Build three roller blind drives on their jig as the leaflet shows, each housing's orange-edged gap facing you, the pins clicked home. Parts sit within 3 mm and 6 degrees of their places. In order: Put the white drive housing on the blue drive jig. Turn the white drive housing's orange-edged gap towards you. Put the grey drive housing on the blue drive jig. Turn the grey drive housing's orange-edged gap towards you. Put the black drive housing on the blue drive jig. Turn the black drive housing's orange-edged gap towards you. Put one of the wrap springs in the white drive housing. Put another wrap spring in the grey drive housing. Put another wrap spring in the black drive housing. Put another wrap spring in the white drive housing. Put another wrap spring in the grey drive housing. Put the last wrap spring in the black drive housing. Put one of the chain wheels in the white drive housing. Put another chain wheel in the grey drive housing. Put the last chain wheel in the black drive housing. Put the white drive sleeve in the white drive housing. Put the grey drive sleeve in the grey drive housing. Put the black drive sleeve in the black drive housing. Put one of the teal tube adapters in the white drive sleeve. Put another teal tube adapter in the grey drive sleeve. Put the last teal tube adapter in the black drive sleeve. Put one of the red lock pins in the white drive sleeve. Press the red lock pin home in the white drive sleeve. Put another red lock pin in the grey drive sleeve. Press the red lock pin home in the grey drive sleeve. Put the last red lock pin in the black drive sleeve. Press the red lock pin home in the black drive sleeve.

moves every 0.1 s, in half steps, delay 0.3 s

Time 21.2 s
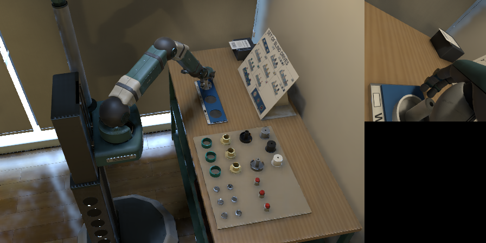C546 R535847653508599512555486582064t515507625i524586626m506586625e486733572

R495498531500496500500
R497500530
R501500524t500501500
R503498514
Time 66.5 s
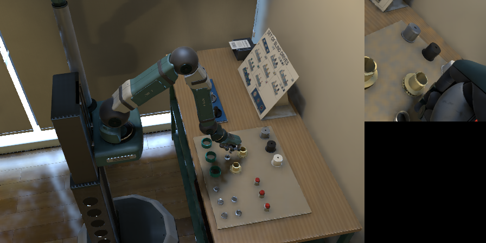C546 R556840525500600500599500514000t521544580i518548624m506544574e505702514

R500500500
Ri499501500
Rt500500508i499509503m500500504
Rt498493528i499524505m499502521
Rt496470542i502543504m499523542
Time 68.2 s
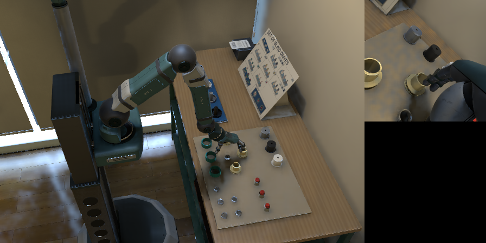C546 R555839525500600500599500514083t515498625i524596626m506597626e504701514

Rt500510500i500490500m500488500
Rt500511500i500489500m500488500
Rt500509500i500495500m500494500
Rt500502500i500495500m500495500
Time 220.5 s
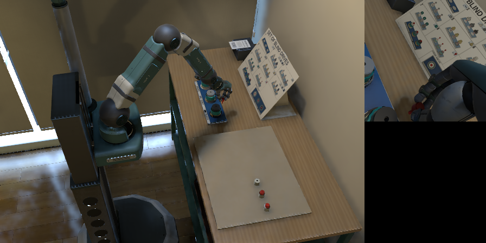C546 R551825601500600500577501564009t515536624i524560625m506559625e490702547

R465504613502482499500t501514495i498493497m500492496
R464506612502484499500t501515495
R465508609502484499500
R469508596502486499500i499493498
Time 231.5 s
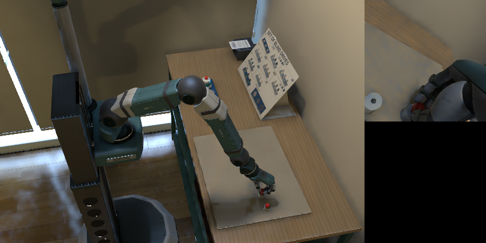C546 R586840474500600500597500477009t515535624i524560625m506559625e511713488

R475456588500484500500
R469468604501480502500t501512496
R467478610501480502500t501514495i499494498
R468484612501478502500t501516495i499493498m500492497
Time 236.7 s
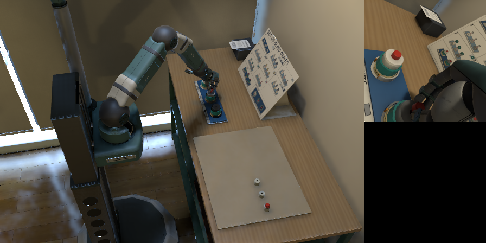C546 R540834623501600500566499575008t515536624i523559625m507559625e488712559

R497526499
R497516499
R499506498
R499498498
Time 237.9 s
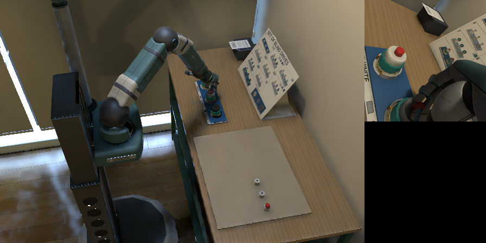C546 R540836623500600500566500575008t516536624i524560625m507559625e488713559

Rt500499500i500500499m500500499
Rt500498500i500502500m500502500
Rt500496500i500504500m500504500
Rt500491500i500510500m500510500
Rt500491500m500510500
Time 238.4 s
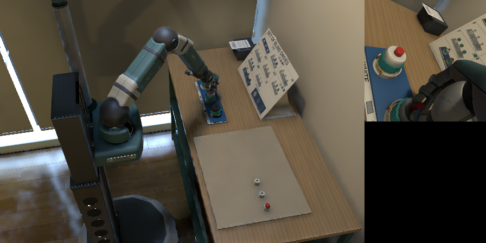C546 R540836623500600500566500575012t516534625i524561625m506560625e488713559

Ri500504500m500506500
Rt500498500m500501500
hold
hold
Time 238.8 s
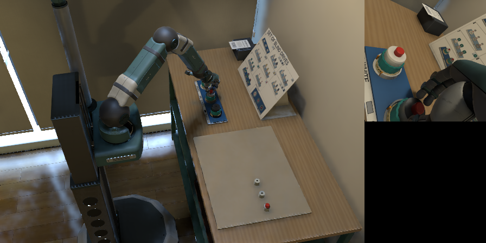C546 R540836623500600500566500575030t515525624i524570625m507570625e488713559

R500496500
R500492500
R500486500
R500480500
R504470485500502500500
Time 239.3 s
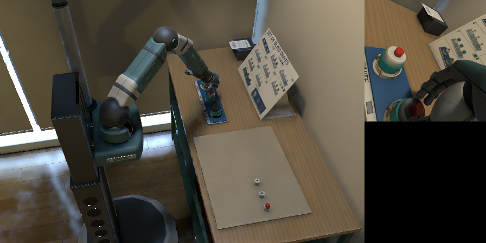C546 R540835623500600500566500575029t515525625i524569625m507569625e488712559

R511462459500508500500
R522464431500512500500
R527474411500516500500
R530484398498518501500
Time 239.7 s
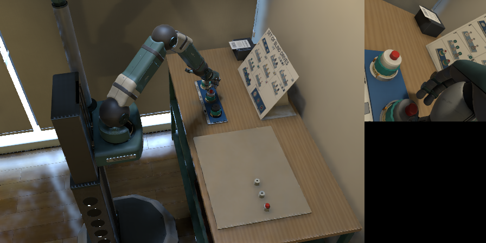C546 R541829620500600500568500573029t515525625i524569625m507569625e487707556

R532490393498520501500
R534494392498520501500
R534498392500520500500
R534500392500522500500
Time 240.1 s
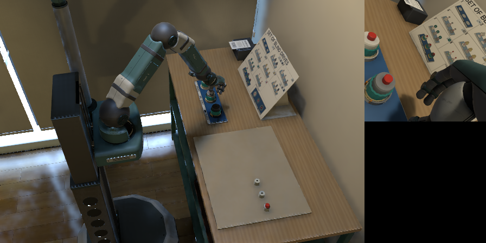C546 R547825600500600500577500564029t515525625i524569625m507569625e489700546

R535500389500522500500
R535500389498522501500
R535500389498522501500
R533500390498524501500
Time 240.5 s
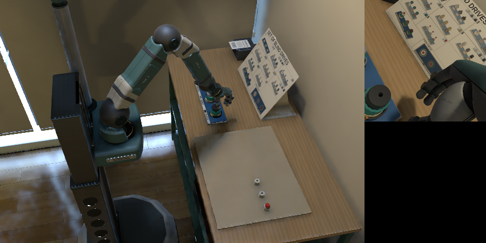C546 R553825578500600501586500552029t515525625i524569625m507569625e492697536

R533500390500524500500
R535500389499524498500
R535500389499524498500
R535500389498524501500
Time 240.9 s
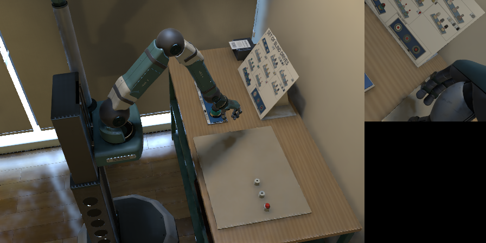C546 R560825556500600500593500536029t515525625i524569625m507569625e495695526

R535500389498524501500
R533500390500524500500
R532500388499524498500
R532500388499522498500
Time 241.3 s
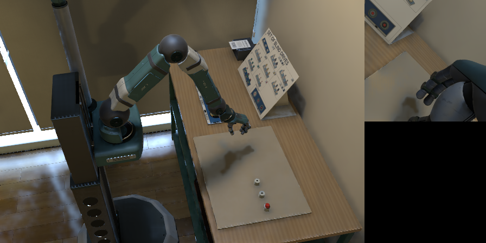C546 R567825535500600500598500520029t515525625i524569625m507569625e498695516

R532500388498522501500
R532500388498522501500
R530500389500522500500
R530500389500522500500
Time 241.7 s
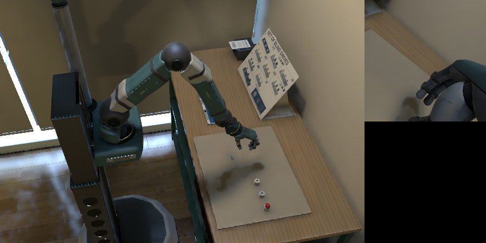C546 R574825513500600500600500503029t515525625i524569625m507569625e500696506

R530500389500522500500
R530504389499520498500
R531508391499518498500
R531518391499518498500
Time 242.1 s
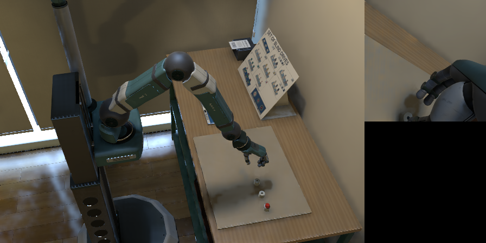C546 R580825490499600501599501487029t515525625i524569625m507569625e502699496

R530526394500518500500
R526536407500514500500
R518544429499510498500
R511544454499506498500
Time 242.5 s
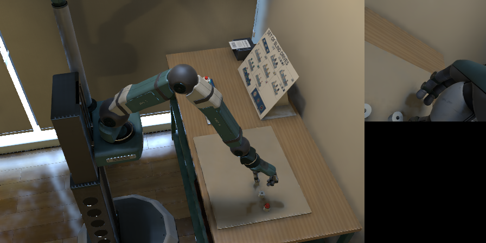C546 R587828469500600501596500473029t515525625i524569625m507569625e506706486

R504534476
R500522491
hold
R499504498500500500500
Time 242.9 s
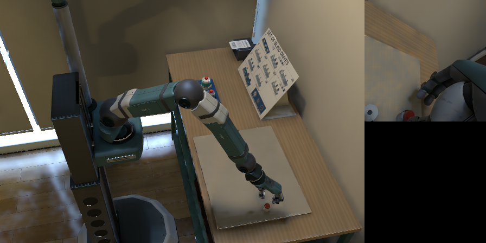C546 R590837458500600500595500468029t515525625i524569625m507569625e510714481

hold
R500500500
R500508500t500506500i500495500m500495500
R497524499
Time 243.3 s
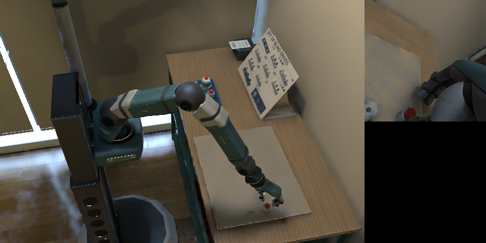C546 R590838458500600500595500468029t515525625i524569625m507569625e511715481

R497534499i500495500m500495500
R499528498t500505500i500494500m500495500
R500516500i500495500m500495500
Rt499504500i500494500m500495500
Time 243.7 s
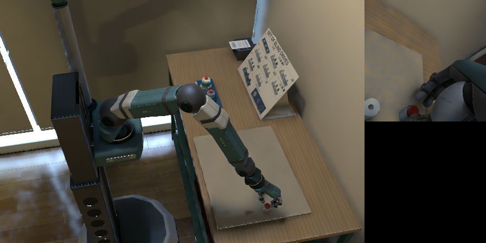C546 R589842458500600500595500468019t516530625i524564625m506565625e512718480

R500502500t499500500i500494500m500494500
Rt500503499i499498499m500498499
Rt501509497i499497498m500497498
Rt502516495i498495498m499495497
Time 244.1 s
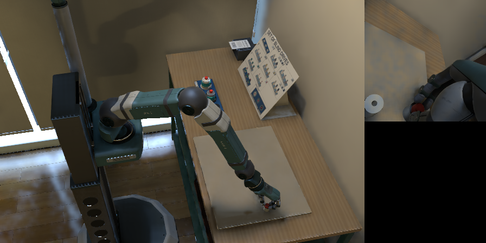C546 R590844458500600500595500468012t515532625i524559626m507560626e513720480

Rt502516495i498493498m499493497
Rt501515495i498492497
R500496500m500492497
R500492500
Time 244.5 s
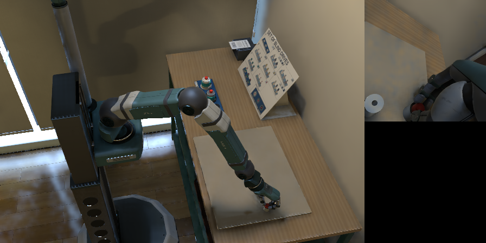C546 R589844458500600500595500468009t516535624i524559626m506559625e513720480

R500480500
R500468500
R498456505
R494448519500498500500
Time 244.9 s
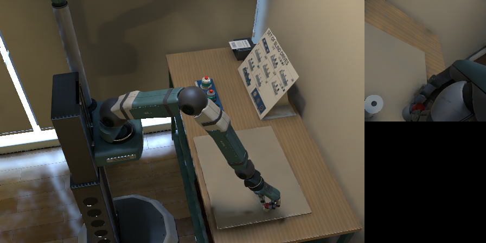C546 R589843458500600500595500468009t516535624i523559625m506559625e512718480

R486446545500492500500
R475450577500488500500
R469462600500484500500
R467472610501482502500
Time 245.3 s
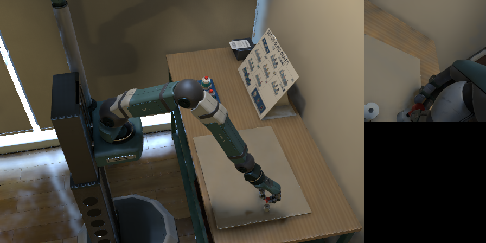C546 R588832462500600500596500470009t516535624i523559625m506559625e508710483

R468482612501480502500
R468488612500480500500
R467490614500478500500
R465494615501478502500
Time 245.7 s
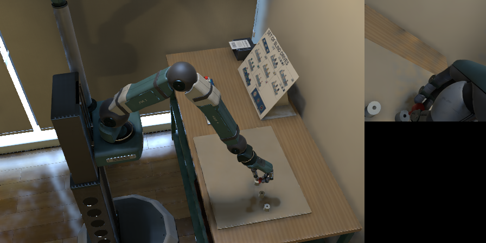C546 R581826483500600500598500483009t516535624i523559625m506559625e503701493

R466496617501476502500
R466498617501476502500
R466498617500476500500
R465500615502476499500
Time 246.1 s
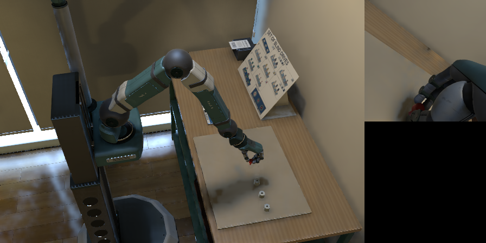C546 R574825506500600500600500499009t516535624i523559625m506559625e500696503

R466500617502476499500
R465500618501474502500
R464500616501474502500
R462500617501474502500t500514495
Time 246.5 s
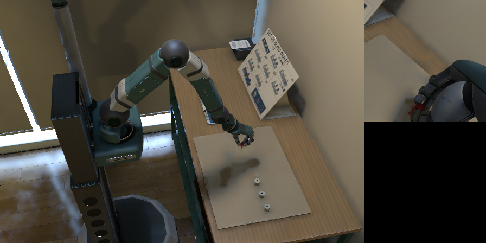C546 R567824529501600500599499517009t516535624i523559625m506559625e497694514

R464502616501474502500
R465502618502474499500
R465504618502474499500
R464504616503476501500
